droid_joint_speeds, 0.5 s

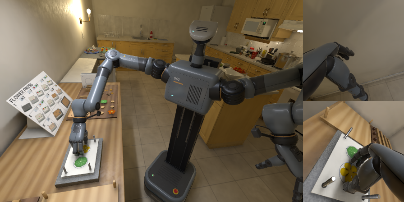R joints 75 83 -98 100 106 -23 -15, 606 -323 920, 1 1 -100, 80 60 1, 57, tips 17 9 124, 27 83 125, 6 83 124, -13 41 60. L joints 60 136 -60 130 -97 71 -99, 379 443 1116, -1 0 -100, -50 -87 1, 96, tips 17 13 122, 29 -106 123, 6 -107 125, -18 -107 121. Torso joints 694. Camera 839 223 1548, -72 -45 -53, -57 82 8

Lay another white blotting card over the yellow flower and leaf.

[0.08, 0.11, 0.08, 0.08, 0.03, -0.16, 0.02, 0.35, 0.000, -0.006, 0.000, 0.000, 0.003, 0.000, 0.000, 0.006, 0.000, 0.000, -0.002, 0.014, 0.00, -0.01, 0.00, 0.00, 0.00, 0.00, 0.00, 0.00, 0.000, 0.000, 0.000, 0.000, 0.000, 0.000, 0.000, 0.000, 0.000, 0.000, 0.000, 0.000, 0.000]
